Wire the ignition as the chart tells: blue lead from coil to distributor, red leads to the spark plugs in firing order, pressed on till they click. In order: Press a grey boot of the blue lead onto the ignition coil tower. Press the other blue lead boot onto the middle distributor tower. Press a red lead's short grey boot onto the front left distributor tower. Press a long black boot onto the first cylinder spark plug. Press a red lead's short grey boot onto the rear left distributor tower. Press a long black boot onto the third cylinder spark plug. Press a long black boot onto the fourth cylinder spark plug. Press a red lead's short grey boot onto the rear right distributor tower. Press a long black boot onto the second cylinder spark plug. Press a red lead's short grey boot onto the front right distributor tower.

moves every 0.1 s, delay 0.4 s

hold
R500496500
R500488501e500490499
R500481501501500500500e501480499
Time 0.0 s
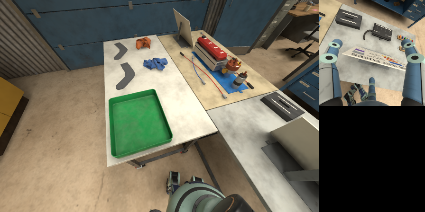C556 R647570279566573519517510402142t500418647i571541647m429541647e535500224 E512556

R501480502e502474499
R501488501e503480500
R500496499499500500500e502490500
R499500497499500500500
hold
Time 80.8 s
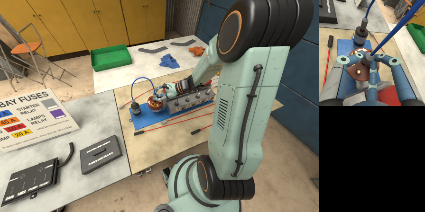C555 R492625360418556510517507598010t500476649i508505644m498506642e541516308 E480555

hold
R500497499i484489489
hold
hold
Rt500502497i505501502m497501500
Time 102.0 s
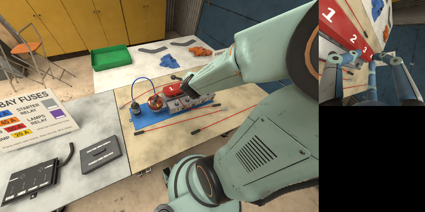C555 R546604374522554581559426533026t500464647i512507646m489507646e540501272 E480555

R532526496489489489500
R531524495489490489500
R531523495489489489500
R531522495488490490500
R530522495487490490500
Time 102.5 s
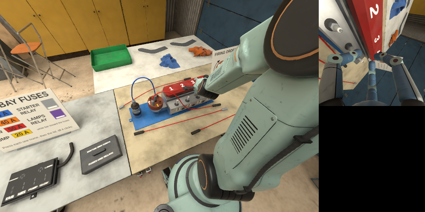C555 R565619373519566572530426560026t500464647i512507646m489507646e544504283 E480555

R528520496487490490500
R527519497487491491500
R526518498486491491500
R526518499486491492500
R526517501486491492500
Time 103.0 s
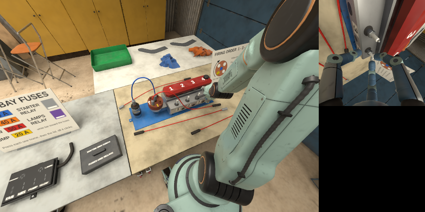C555 R580631371519577561505437578026t500464647i512507646m489507646e552508293 E480555

R525516503486491493500
R522514504487492494500
R520512505488492495500
R518511506489492496500
R516510508490493497500
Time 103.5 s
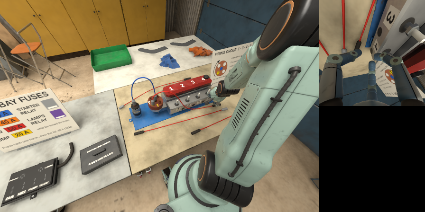C555 R594642370522587543481460590026t500464647i512507646m489507646e559514303 E480555

R513509508491494497500
R511509507493494498500
R508507506494495498500
R506505505495497498500
R504503503
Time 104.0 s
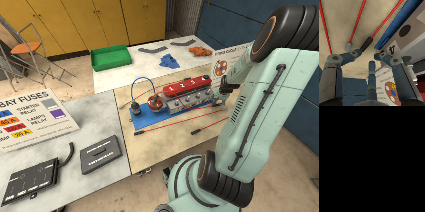C555 R604649373524593527465482592026t500464647i512507646m489507646e564521311 E480555

R501501502499499500500
hold
R500500500
hold
hold
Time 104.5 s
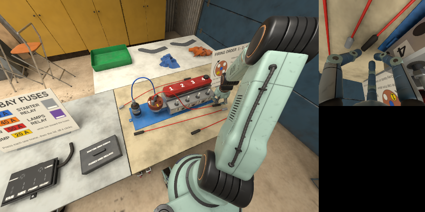C555 R608652375525595520459491591026t500464647i512507646m489507646e566525314 E480555

R499508499502504500500
R497516498503508501500
R496520498503509501500
R496519497503509501500
R498518497
R500516499501502500500
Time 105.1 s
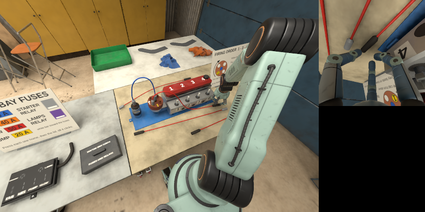C555 R607656375525595521464489593026t500464647i512507646m489507646e566526316 E480555

R501512499
R500508499
R500505499
hold
hold
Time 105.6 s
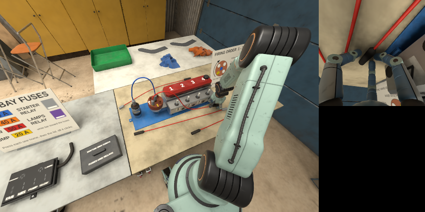C555 R606665374526594521472486595026t500465646i512507646m489507646e567531321 E480555

Rt500496501
Rt500495501
R499502500t500494502
R498501499
Rt500494502
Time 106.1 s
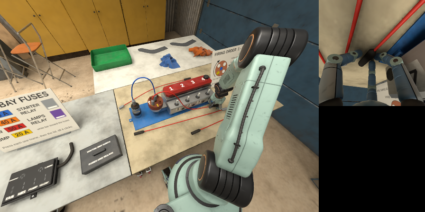C555 R606665374526594521472487595025t500466646i512507646m489507646e567532321 E480555

R499501499t500495502
hold
Rt500497501
Rt500499500i492495498m509494497
Rt500515500i486492492m513492492
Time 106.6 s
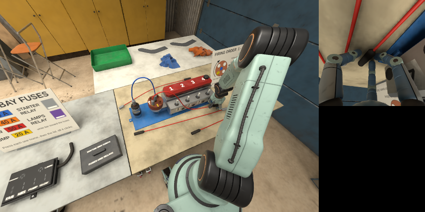C555 R605664373526594521472487595026t500463647i512507646m489507646e567531321 E480555

Rt500514502
hold
hold
Rt500506499
Rt500506499
hold
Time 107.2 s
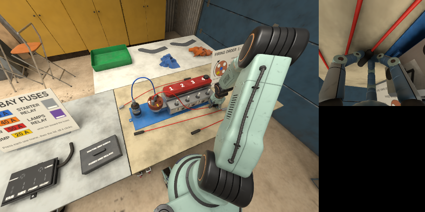C555 R605664373526594521472487595011t500472650i506503643m494502643e567531321 E480555

hold
hold
R501502501
R501501501
hold
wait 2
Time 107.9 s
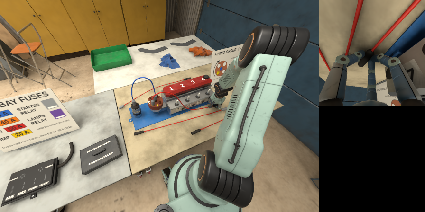C555 R605664373526594521472487595011t500472650i506503643m494503643e567531320 E480555

hold
Rt500518496
Rt500525492
Rm508496495
Rm512490491
R500500500m513486489
hold
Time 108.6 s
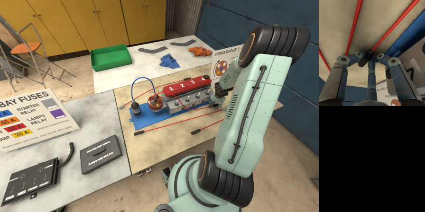C555 R605664373526594521472487595010t500477650i506506644m494506644e567531320 E480555

Rt500518493
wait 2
R500489499
R499476498499501501500
R493468494498503503500
R486466490496505507500
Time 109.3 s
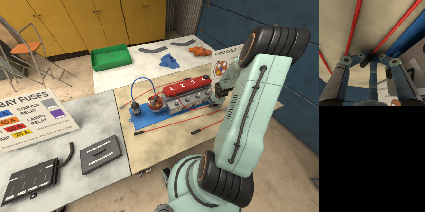C555 R605664373526594521472486595011t500479650i506508644m495508644e567531320 E480555

R478471488495507511500
R473477488495508515500
R472482490496507517500
R473483492498506518500
R474484493499506518500
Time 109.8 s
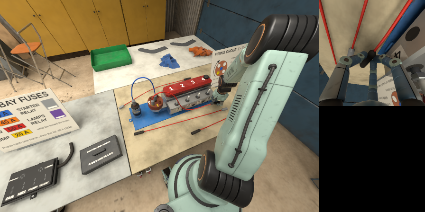C555 R601650370521597516479488597011t500479650i506508644m495508644e563521310 E480555

R475486493499506518500
R476486494500505519500
R476487495501505519500
R477488495501505519500
R478488495501504519500
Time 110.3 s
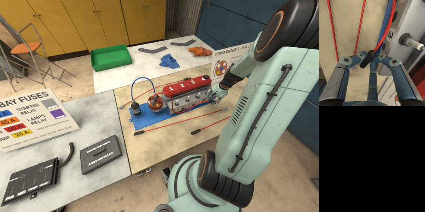C555 R586640364492599511495489599011t500479650i506508645m495508644e562516304 E480555

R478488495502504518500
R477488495502505518500
R477488495502505519500
R478489495501504519500
R479490495502504519500
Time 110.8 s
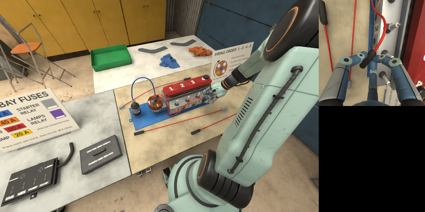C555 R572633361461591515508488599011t500479650i506508645m495508644e564514301 E480555

R479490495502505518500
R479489495502505518500
R479489495502504518500
R479490495502504518500
R480491495502504518500
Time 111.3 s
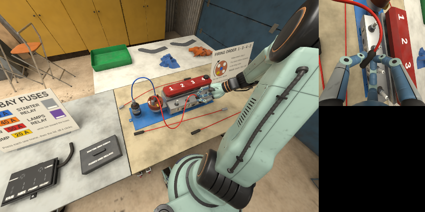C555 R559627359434572523522489597011t500479650i506508645m495508644e566515300 E480555

R482491496503504516500
R485492497502504514500
R488494497501503511500
R490495498501502508500
R494497499501501505500
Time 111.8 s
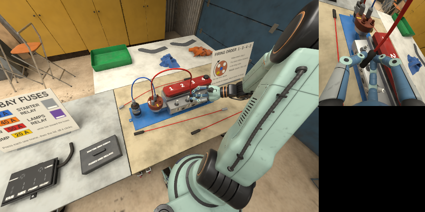C555 R547620357417546531533495594011t500479650i506508644m495508644e569517303 E480555

hold
hold
hold
hold
hold
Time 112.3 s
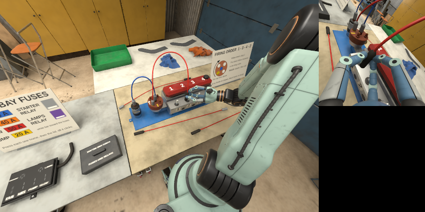C555 R541617356412532536537498593011t500479650i506508644m495508644e570519305 E480555

hold
hold
hold
hold
hold
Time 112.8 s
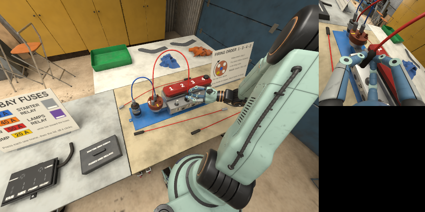C555 R541617356412532536537498593011t500479650i506508644m495508644e570519305 E480555

hold
hold
R490504504501502502500
R479508509502504503500
R474510512502504503500
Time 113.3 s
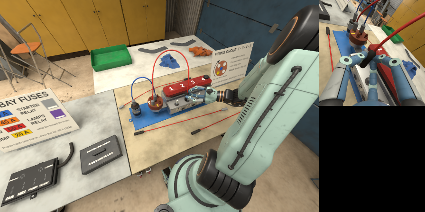C555 R541617356412532536537498593011t500479650i506508644m495508644e570519305 E480555

R475511510502504503500
R485510506501504502500
R496509502500504501500
R501508499500503500500
R500508499500502500500
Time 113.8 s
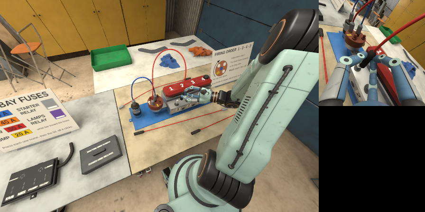C555 R533620360413528541542497591011t500479650i506508644m495508644e567522311 E480555

R500510500500502500500
R500512500500502500500
R500512500500502500500
R500513500
R500513500
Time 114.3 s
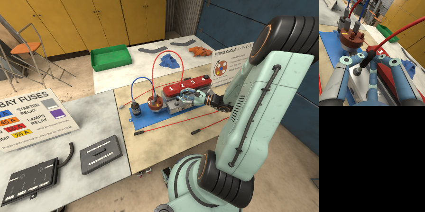C555 R530625361415526546547498588011t500479650i506508644m495508644e568525314 E480555

R499511501500499499500
R499510502500493499500
R499508503500487499500
R499507504499484499500
R498505503499486499500
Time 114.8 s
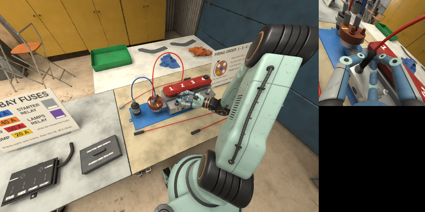C555 R530631361416526547549498587011t500479650i508508645m497508643e570530319 E480555

R498505501500497499500
R498504499500509499500
R498504498500515499500
R499504499500514499500
R499504501500503499500
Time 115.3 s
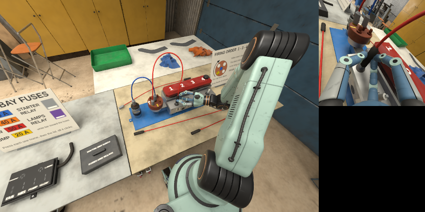C555 R530633361408526530531498595011t500479650i509508645m498508643e571534322 E480555

R499503502500492499500
R499503503500492499500
hold
R498503501500499499500
hold
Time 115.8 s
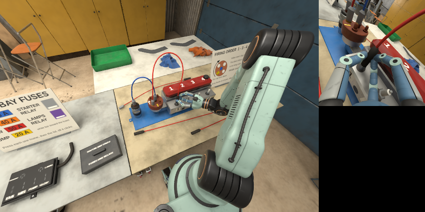C555 R530634361413526542543498590011t500479650i509508645m498508643e571533321 E480555

R498502501
R499500500
R499498499
R499498500
hold
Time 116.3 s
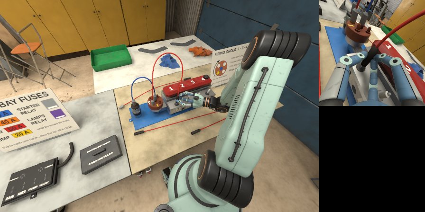C555 R530634361411526537538498593011t500479650i509507645m498508643e571533321 E480555

hold
Rt500486499i504499502m490506502
Rt500490496m491505500
Rt500490496
Rt500483499i508498503m496503501
Rt500488502i510497503m500500501
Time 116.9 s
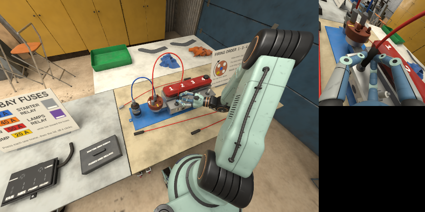C555 R530633361411527537538497593012t500478650i508508645m496508643e571532320 E480555

Ri513496503m502499501
Rt500499501i511495501
Ri506494500
Ri498494497
Ri495494497
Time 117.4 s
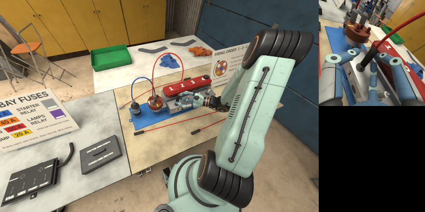C555 R530633361411527537538497593035t500458648i515508648m489512644e571532320 E480555

Ri496494497
hold
R500500498
hold
hold
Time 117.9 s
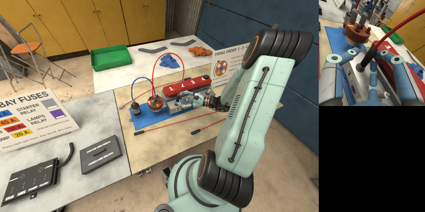C555 R530633361411527537538497593035t500458649i518506648m490511644e571532320 E480555

hold
hold
hold
hold
R511497498499500500500
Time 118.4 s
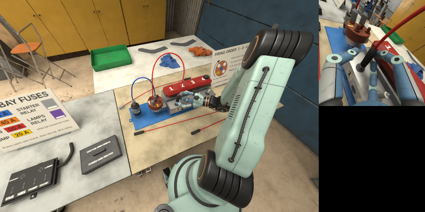C555 R530633361411527537538498593035t500458649i518506648m490511644e571532320 E480555

R522492497498500500500
R525482492494501499500
R520474486490503498500t500502500m500499501
R509468482486504497500t500504499m499497502
R499465480483504496500t500505499
R492464482482504496500t500504499m499497501
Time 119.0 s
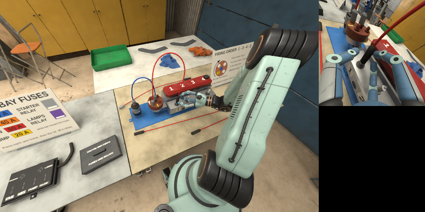C555 R536631360411528537538500592033t500458649i516502646m490511644e574529315 E480555

R487466485483505496500t500503499
R482466488483505496500
R477466491483505496500m500499500
R473467494483505497500
R469468497483506497500
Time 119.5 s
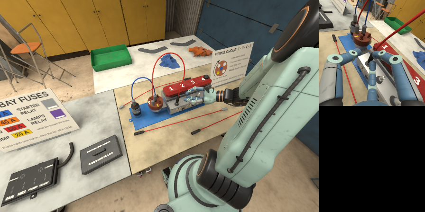C555 R538613350417544534547523585028t500463648i515501646m489508646e560509292 E480555

R465470499482506496500
R462471500482506496500
R460471502483507497500
R458473504484508497500
R456475505484508496500
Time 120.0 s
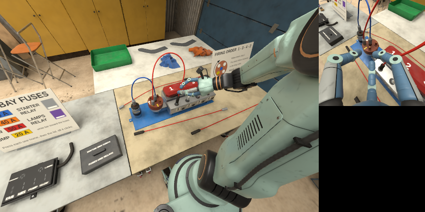C555 R524595347424559527558544568027t500464647i515501646m489507646e544500268 E480555

R455478505484508496500
R454481506484509496500
R453484507484510496500
R452488507484510496500
R453493508485510496500
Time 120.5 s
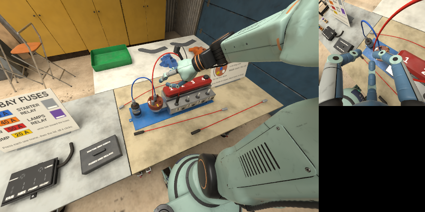C555 R501581348433572516570556544027t500464647i515501646m489507646e541499259 E480555

R454499509485510496500
R456505509485510495500
R458511510486510495500
R460517510486510495500
R462525510486510494500
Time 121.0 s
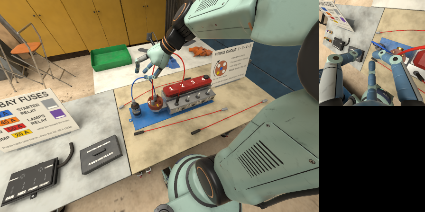C555 R475574352441581505581558512027t500464647i515501646m489507646e538501271 E480555

R466531511486510494500
R468537511486510494500
R471540511487510494500
R474545510487510494500
R477547509488510494500
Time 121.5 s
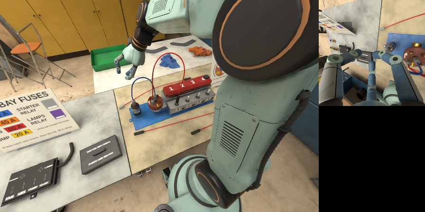C555 R453584357451587492586547482027t500464647i515501646m489507646e524509291 E480555

R480548508488510494500
R482550507488509494500
R484551506489509495500
R485551505489509495500
R487550504490509495500
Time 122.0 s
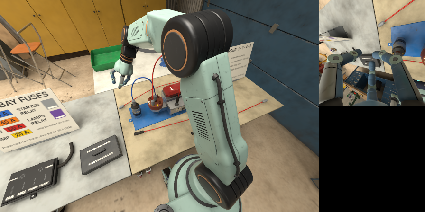C555 R437610362460588476585526453027t500464647i515501646m489507646e509526309 E480555

R489551504490509495500
R490547503491508496500
R492541502492507497500
R494532501494506497500
R496523500496505498500
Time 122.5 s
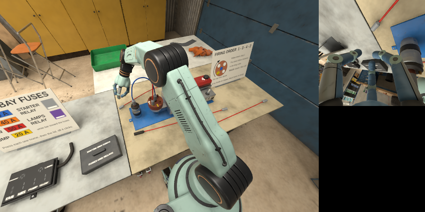C555 R430636364464587465578508438027t500464647i515501646m489507646e498549322 E480555

R498513500498503499500
R500506500
R500501500
hold
hold
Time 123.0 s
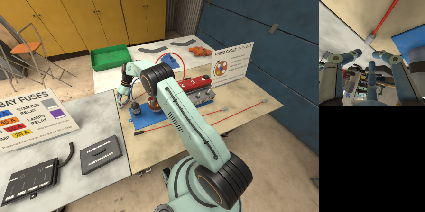C555 R427654365465584458570495429027t500464647i515501646m489507646e494563327 E480555

hold
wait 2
R501512504500501500500
R501523508500502500500
R500524507
R499519503500501500500
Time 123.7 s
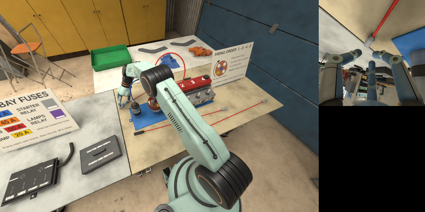C555 R427654365464584459570495429027t500464647i515501646m489507646e494563327 E480555

R499514501
R499509501
hold
R500502500
Ri502499501
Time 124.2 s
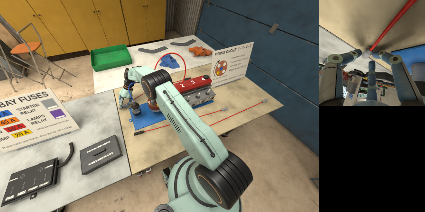C555 R427665367464584459569494427027t500464647i515501646m489507646e493572329 E480555

hold
hold
hold
Rt500514500i498501502m511494495
Rt500516501i497503502m514492492
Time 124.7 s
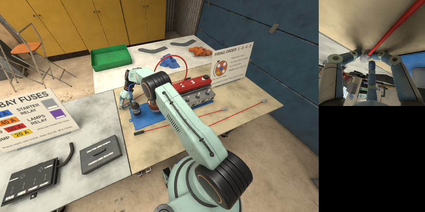C555 R427666368464584459568495427025t500464647i512501644m489507646e493573330 E480555

Rt500523495i490500497m512493493
Rt500525491i482495489m508494494
Rt500525490m511489489
R500501499t500522491i484491488m512484487
Ri485488489m514483487
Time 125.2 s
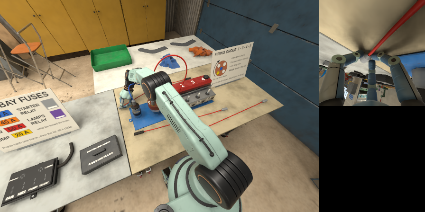C555 R427666368463584460568495427013t500473649i510503646m496504643e493573330 E480555

Rt500520492i486488489
Ri486488489m514483487
hold
hold
hold
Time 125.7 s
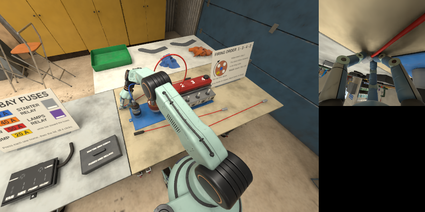C555 R427666368463584459568495427011t500478648i508507646m496507643e493573330 E480555

hold
R499490500500500500500
R497479500501500501500
R493471501504500502500
R489469501507499503500
R483472502511499505500
